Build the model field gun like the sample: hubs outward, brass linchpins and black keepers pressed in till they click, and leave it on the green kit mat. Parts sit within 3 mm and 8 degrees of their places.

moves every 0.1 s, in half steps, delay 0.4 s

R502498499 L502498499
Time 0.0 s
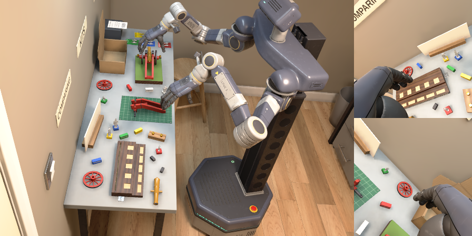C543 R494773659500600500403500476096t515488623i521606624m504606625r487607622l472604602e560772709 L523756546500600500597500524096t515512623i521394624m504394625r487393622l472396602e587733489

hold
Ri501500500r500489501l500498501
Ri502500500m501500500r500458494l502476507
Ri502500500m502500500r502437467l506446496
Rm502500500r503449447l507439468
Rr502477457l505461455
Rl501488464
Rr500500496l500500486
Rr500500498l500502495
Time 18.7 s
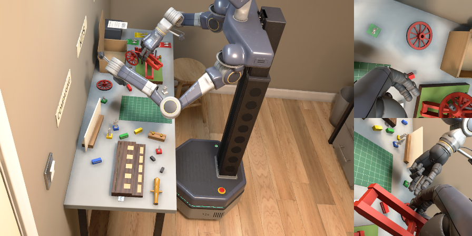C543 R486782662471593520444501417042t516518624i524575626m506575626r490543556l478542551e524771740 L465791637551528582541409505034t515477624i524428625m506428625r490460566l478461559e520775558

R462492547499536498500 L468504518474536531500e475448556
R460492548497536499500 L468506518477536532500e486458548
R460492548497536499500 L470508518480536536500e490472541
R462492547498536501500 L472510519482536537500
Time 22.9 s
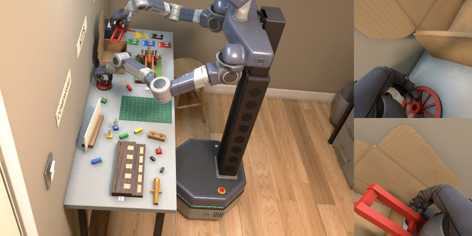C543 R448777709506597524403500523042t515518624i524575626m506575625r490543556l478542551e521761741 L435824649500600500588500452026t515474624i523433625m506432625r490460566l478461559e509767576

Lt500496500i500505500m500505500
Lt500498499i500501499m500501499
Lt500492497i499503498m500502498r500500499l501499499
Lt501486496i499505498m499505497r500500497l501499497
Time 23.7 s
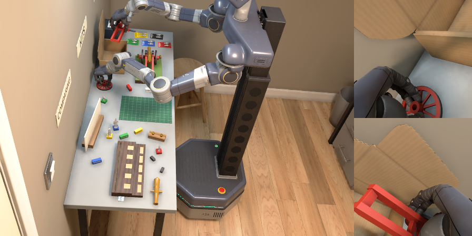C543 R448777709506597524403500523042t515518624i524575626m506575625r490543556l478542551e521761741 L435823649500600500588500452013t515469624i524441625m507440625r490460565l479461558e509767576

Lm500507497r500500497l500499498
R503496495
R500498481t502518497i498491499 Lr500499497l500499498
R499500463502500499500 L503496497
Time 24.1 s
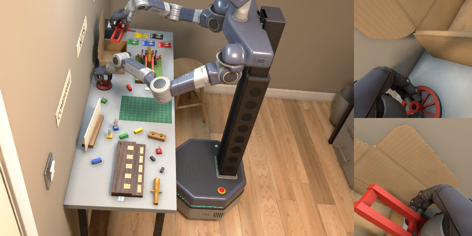C543 R448777709506597524403500523042t515518624i524575626m506575625r490543556l478542551e521761741 L435824649500600500588500452012t515468624i524441625m506440625r490460561l479460555e509767576

R497502442 L503480497
R494502428504500499500 L508464498500502500500r499499498l500499498
R495504422e466488452 L535462491496510499500
R495504422504498501500e467486449 L566470484492520496500
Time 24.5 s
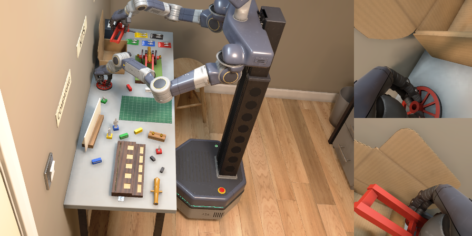C543 R448777706506597524403500523042t515518624i524575626m506575625r490543556l478542551e520761740 L435823649500600500588500452012t516468624i523441625m506441625r490459558l479459553e509767576

R495504422e468486445 L591482482488528495500t500487496r500498499
R494504420503498501500 L607490481486534494500
R495504422502500499500 L613492479484538495500e515492453
R495504424504500499500 L616492481482542495500e512484458
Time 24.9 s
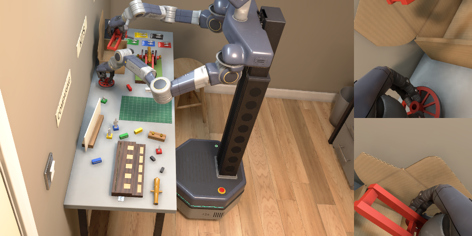C543 R446778691506596526403500523042t516518625i523575626m506575625r490543556l478542551e513759731 L440817648500600498585499447012t516468624i523441625m506441625r490458556l478458551e509765573

R493504425504498501500 L615488485478546496500e508482470
R494504428 L612486488477548499500e502480485
R495502445502498499500 L605484493475548501500e496474493
R499502463t500518496 L596482497476550503500e490468503
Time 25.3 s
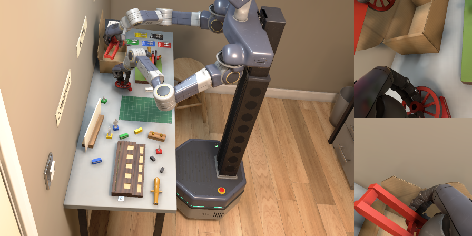C543 R445780673507596528403500522042t516518625i523575626m506575625r490543556l478542551e507757718 L463815644501599486568489427012t515468624i523441625m506441625r490457556l478458551e513764561

R500500481501500502500 L586478500476550505500e487466512
L578476503477548507500e484464522
L567476506476548510500
L557474509477548513500
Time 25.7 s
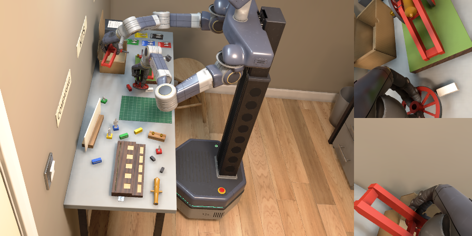C543 R443781659507595531402500521042t516518625i523575626m506575625r490543556l478542551e503754705 L486811640492595470538475411012t515468624i523441625m506441625r490457556l478458551e514759556

L548472512480548517500
L540472515482546516500
L532472515483546518500e486458542
L524470518484546522500
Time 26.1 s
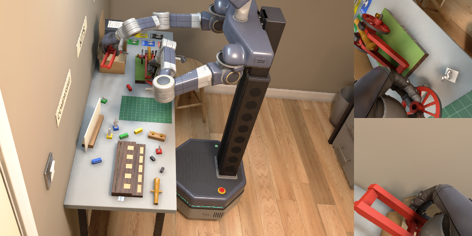C543 R443781658506595531402499521042t515518624i523575626m506575625r490543556l478542551e503754702 L501806641472587460506460409012t515468624i523441625m506441625r490457556l478458551e510751560

L515470521485546526500
L505472522487544527500
L494472523487544527500
L487472525490544528500
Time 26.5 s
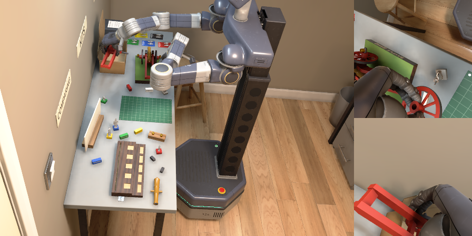C543 R443781658506595531402499521042t515518624i523575626m506575625r490543556l478542551e503754702 L508799644446576463481446418012t515468624i523441625m506441625r490457556l478458551e506743569

L477474528493542531500e503466510
L468476531494540535500
L456480533497538537500
L446488534500536540500
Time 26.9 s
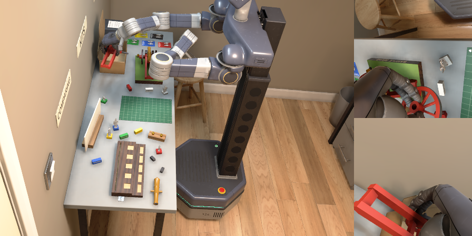C543 R443781658506595531402499521042t515518624i523575626m506575625r490543556l478542551e503754702 L507792650422559480467433434012t515468624i523441625m506441625r490457556l478458551e505735576

L431498534501532544500t499488496
L422506533501526544500
L423512528501518535500
L427514523501508523500e497516499
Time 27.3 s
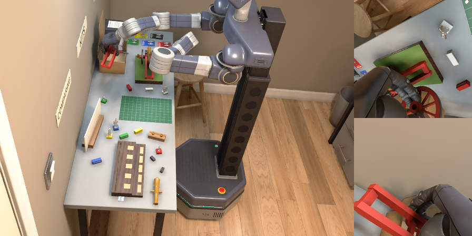C543 R443781658506595531402499521042t515518624i523575626m506575625r490543556l478542551e503754702 L497787658406534504469422446012t515468624i523441625m506441625r490457556l478458551e506729578

L440508515502502512500e499504503
L459500509e499502498
L480498504
hold
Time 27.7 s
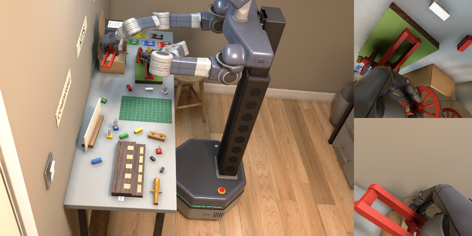C543 R443781658506595531402499521042t515518624i523575626m506575625r490543556l478542551e503754702 L480787666402506521484414451012t514468624i523441625m506441625r490457556l478458551e505732577

hold
hold
hold
hold
